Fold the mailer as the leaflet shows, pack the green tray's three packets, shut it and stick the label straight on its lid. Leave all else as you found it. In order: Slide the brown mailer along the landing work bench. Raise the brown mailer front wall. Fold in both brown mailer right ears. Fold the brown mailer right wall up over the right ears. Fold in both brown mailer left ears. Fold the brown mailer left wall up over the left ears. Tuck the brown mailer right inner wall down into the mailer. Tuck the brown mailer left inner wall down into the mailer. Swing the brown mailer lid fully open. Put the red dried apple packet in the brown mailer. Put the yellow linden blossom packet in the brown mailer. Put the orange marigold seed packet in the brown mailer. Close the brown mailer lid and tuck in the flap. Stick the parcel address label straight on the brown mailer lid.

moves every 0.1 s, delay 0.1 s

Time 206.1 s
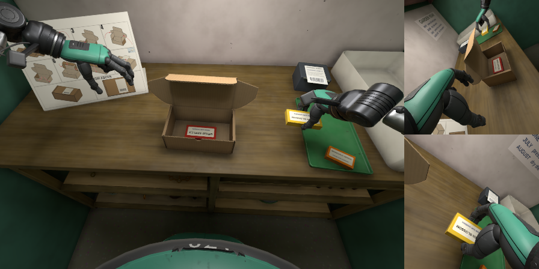C555 R574602339498599511517490598049t515515624i523579625m506579625r490543556l478542551e622554240 L436582354517598505405518475080t515501625i524406626m506406626r490460566l479461559e386556270 E503550

R428500494500495500500
R428501499
R428501503499498501500e453533540
R428502507e448527541
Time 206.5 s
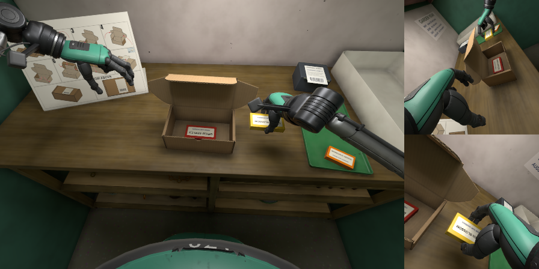C555 R544601336497599511511490599049t515515624i523579625m506579625r490543556l478542551e608571252 L436582354517598505405518475080t515501625i524406626m506406626r490460566l479461559e386556270 E503550

R428502510500499500500e444521539
R428502511e440516536
R431505511e442510530
R446522511e455508517
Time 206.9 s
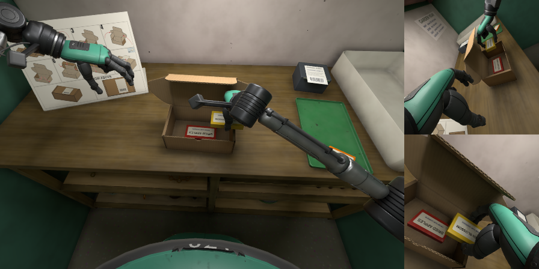C555 R515602340497599510510490599049t515515624i523579625m506579625r490543556l478542551e585580269 L436582354517598505405518475080t515501625i524406626m506406626r490460566l479461559e386556270 E503550

R464538511e470508504
R483543508e486508495
R495537504e496507492
R501526501
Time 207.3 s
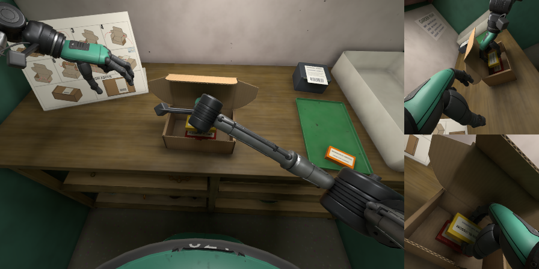C555 R498615344497599510510490599049t515515624i523579625m506579625r490543556l478542551e571583273 L436582354517598505405518475080t515501625i524406626m506406626r490460566l479461559e387556270 E503550

R502516499
R501507499
R501503500
hold
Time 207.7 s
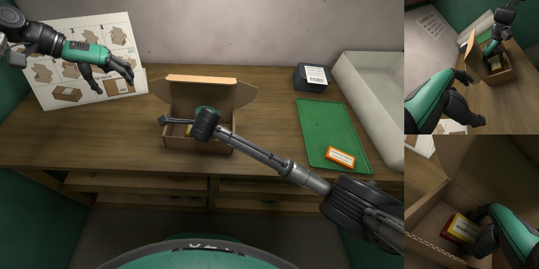C555 R498622344497599510510490599049t515515624i523579625m506579625r490543556l478542551e571585271 L436582354517598505405518475080t515501625i524406626m506406626r490460566l479461559e386556270 E503550

hold
Rt501509499i500496500m500496499
Rt500503500i500499500m500498500
Rt500499500i500501500m500501500
Rt500499500i500501500m500501500
Rt500498500i500502500m500502500
Rt500498500i500502500m500502500
Rt500494500i500505500m500505500r500499502l500499501
Rm500505500r500497503
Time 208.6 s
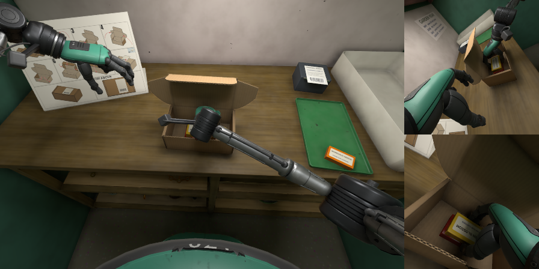C555 R498623344496599510510490599054t515512624i524582625m506582625r490543556l478542551e571585271 L436582354517598505405518475080t515501625i524406626m506406626r490460566l479461559e386556270 E503550

Rr500498506l500499504
Rr500499504l501499503
Rr500500503l501499506
Rr500500502
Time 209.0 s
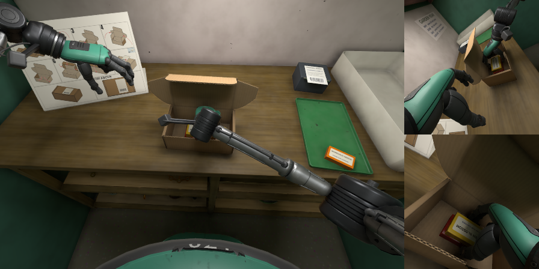C555 R498623344496599510510490599064t515507624i524586625m506586625r490540561l478540554e571585271 L436582354517598505405518475080t515501625i524406626m506406626r490460566l479461559e386556270 E503550

R500497500r500500502l501499504
R500485500r500500502l500500502
R501470499r500500502
R510458495r500500502l500500501
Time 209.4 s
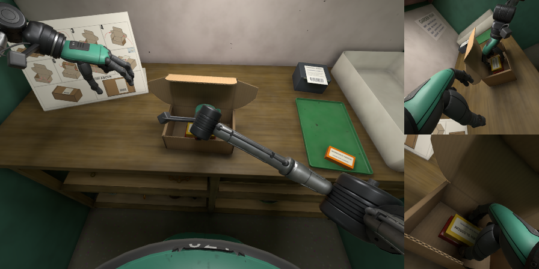C555 R498619344496599510510490599064t515507624i524586625m506586625r490540564l479539559e571585271 L436582354517598505405518475080t515501625i524406626m506406626r490460566l479461559e386556270 E503550

R522455490r500500502e520491503
R542468488e537491493
R559485489e551491480
R569496489e557489469
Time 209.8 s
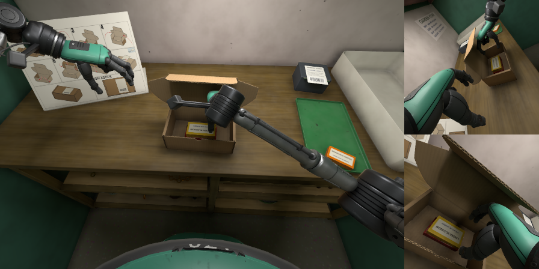C555 R510604340496599511510490599064t515507624i524586625m506586625r490540566l478539560e579581271 L436582354517598505405518475080t515501625i524406626m506406626r490460566l479461559e387556270 E503550

R569497489e557483465
R568498488500501500500e554477462
R568498488500503500500e551471460
R568499487500507500500e546466460
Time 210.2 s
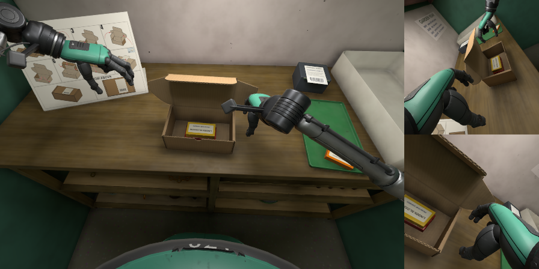C555 R538603336496599511511490599064t515507624i524586625m506586625r490540566l478539560e602575257 L436582354517598505405518475080t515501625i524406626m506406626r490460566l479461559e386556270 E503550

R567500486499510501500
R567502486499513501500
R567502486500514501500
R567503485500515501500
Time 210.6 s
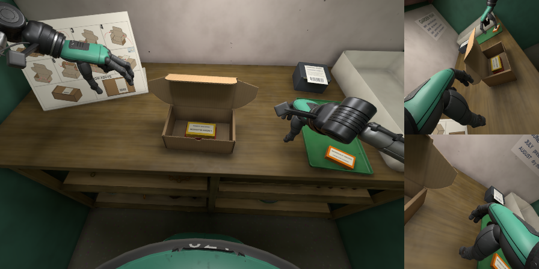C555 R562603331496599511523490597064t515507624i524586625m506586625r490540566l478539560e619559241 L436582354517598505405518475080t515501625i524406626m506406626r490460566l479461559e386556270 E503550

R567502485500515501500
R567502485500515501500
R566504485500515501500e503427488
R562513486499514501500
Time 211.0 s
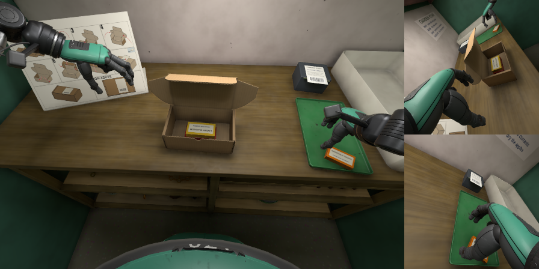C555 R593604324497599513545490589064t515507624i524586625m506586625r490540566l478539560e627530230 L436582354517598505405518475080t515501625i524406626m506406626r490460566l479461559e386556270 E503550

R553522489499512500500
R532531493499507500500
R513533497
R502523499
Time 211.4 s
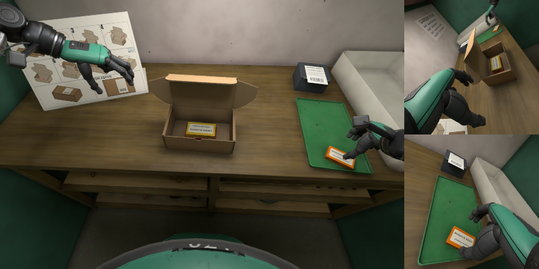C555 R611613320497599512557492582064t515507624i524586625m506586625r490540566l478539560e627520228 L436582354517598505405518475080t515501625i524406626m506406626r490460566l479461559e386556270 E503550

hold
R499500500
hold
hold
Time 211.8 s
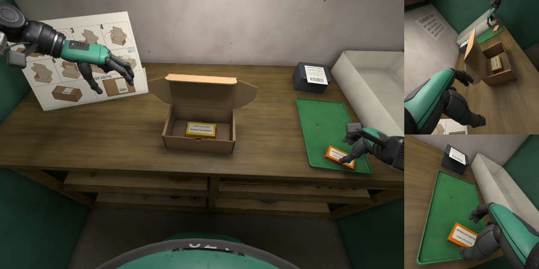C555 R611617320498599512557491582064t515507624i524586625m506586625r490540566l478539560e628525229 L436582354517598505405518475080t515501625i524406626m506406626r490460566l479461559e386556270 E503550

hold
R501508500500499500500t500503500i500498500m500499500
R502517500t500508500i500496500m500497500r500501498l500500498
R502524499500499500500t500503500i500499500m500499500r500501500l501500500
R501524500t500499500
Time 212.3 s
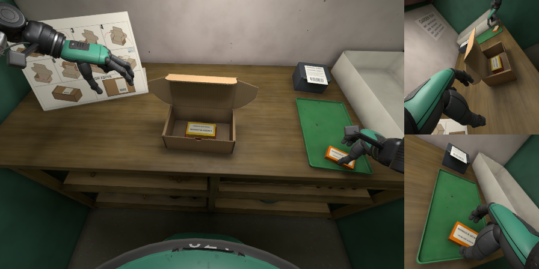C555 R611621320498599512556492582060t515510624i524584625m506585625r490540566l478539559e628527229 L436582354517598505405518475080t515501625i524406626m506406626r490460566l479461559e386556270 E503550

R500516500r500500501l500500501
hold
R500503499
Rt500498500
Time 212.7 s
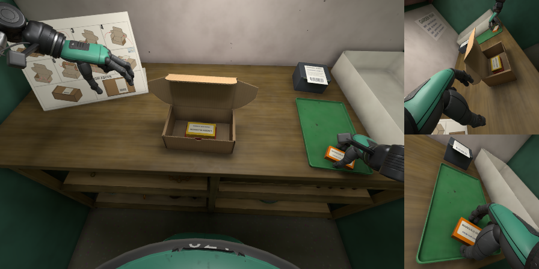C555 R611627320497599512556491583060t515510624i524585625m506585625r490541566l479539560e627533229 L436582354517598505405518475080t515501625i524406626m506406626r490460566l479461559e386556270 E503550

Rt500503500i500497500m500497500
Rt500505500i500491500m500492500
Ri500489500m500489500
Rt501505500i500495500m500495500
Ri500496500m500495500
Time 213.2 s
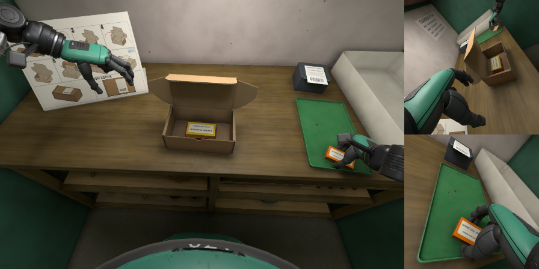C555 R611627320497599512556492583053t514511624i524579625m506580625r490541566l478539560e628533229 L436582354517598505405518475080t515501625i524406626m506406626r490460566l479461559e387556270 E503550

Rt501502500i500499500m500499500
Rt501506500i500497499m500497499r500500499l501500499
Rt501511499i499495499m500496499r500500497l501500497
Rt501513499m500496499
Rt501513499i499495500m500495499r500500497l501500497
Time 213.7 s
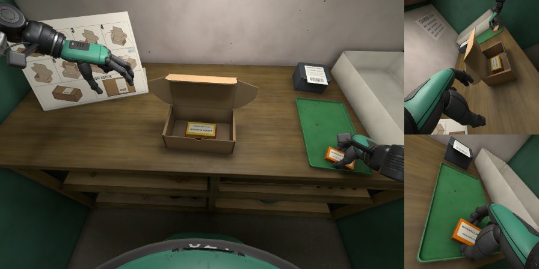C555 R611627320497599512556492583047t515512624i524574625m506574625r490541565l479539559e628533229 L436582354517598505405518475080t515501625i524406626m506406626r490460566l479461559e387556270 E503550

Rt501513499i500494499r500500497l501500497
Rm500494499
Ri500494499r500500497l500500498
Rr500500497l500500498
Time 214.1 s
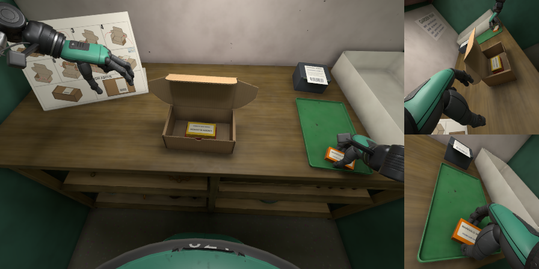C555 R611627320497599512556492583045t515513624i524573625m507574625r490540561l480539555e628533229 L436582354517598505405518475080t515501625i524406626m506406626r490460566l479461559e387556270 E503550

R501502500
R501497500r500501497l500501498
R501490500
R501481500
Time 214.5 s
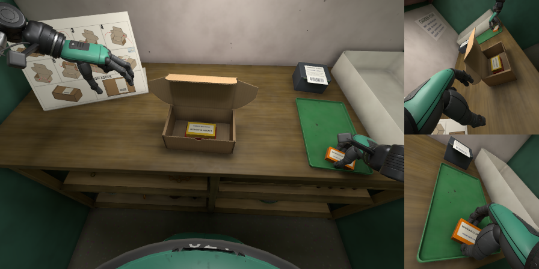C555 R611626320497599512556492583045t515513624i524573625m507574625r490541558l479540552e627533229 L436582354517598505405518475080t515501625i524406626m506406626r490460566l479461559e386556270 E503550

R500476500
R500478500r499501499l500501499
R499483500
R500491500
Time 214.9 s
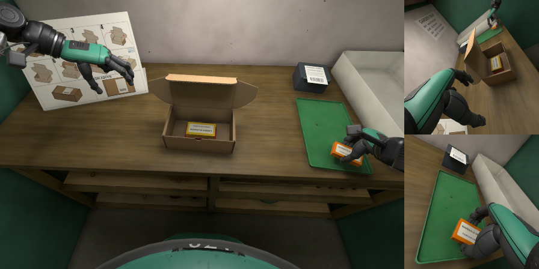C555 R611618320498599512556491582045t515513624i524573625m507574625r490542556l479541551e628525229 L436582354517598505405518475080t515501625i524406626m506406626r490460566l479461559e386556270 E503550

hold
hold
R486496503500496500500
R468492507500493500500
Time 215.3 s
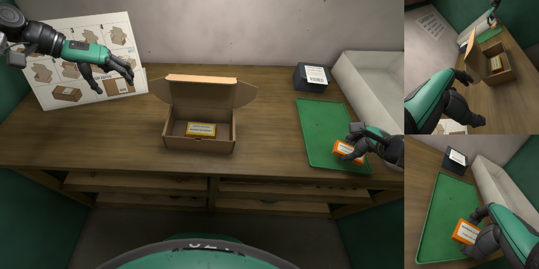C555 R611616320498599512556491582045t515513624i524573625m507574625r490542556l478541551e627523229 L436582354517598505405518475080t515501625i524406626m506406626r490460566l479461559e386556270 E503550

R450488511500490500500
R439486514500487500500
R433485515501485500500
R432484515501485500500
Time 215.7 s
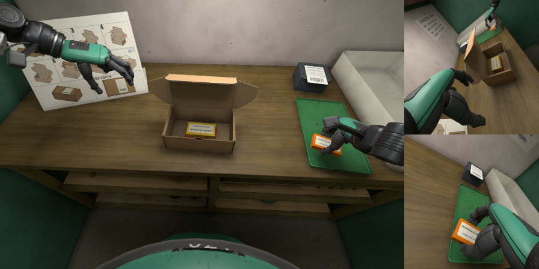C555 R590611325496599511542491590045t515513624i524573625m507574625r490542556l478541551e627533230 L436582354517598505405518475080t515501625i524406626m506406626r490460566l479461559e386556270 E503550

R432484515500486500500
R432484515500486500500
R431485515500486500500
R431487515501487500500e466543540
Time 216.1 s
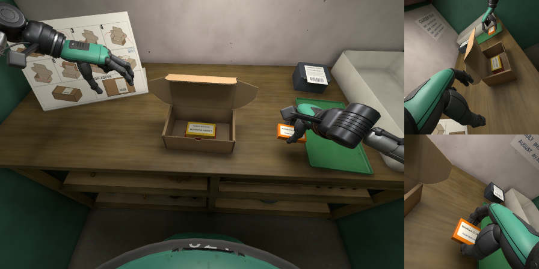C555 R562605331494599511523491597045t515513624i524573625m507574625r490542556l478541551e621557238 L436582354517598505405518475080t515501625i524406626m506406626r490460566l479461559e386556270 E503550

R430491514501490500500e460537544
R429495513500494501500e454533544
R429499512500497501500e447529543
R429501511e444524539
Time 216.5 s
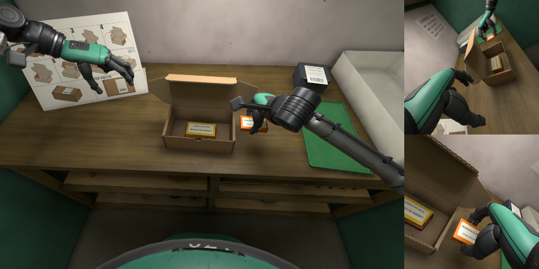C555 R533602337492599510511491599045t515513624i524573625m507574625r490542556l478541551e605573256 L436582354517598505405518475080t515501625i524406626m506406626r490460566l479461559e386556270 E503550

R429502510e441518536
R431504510e442511531
R443514511
R459524511
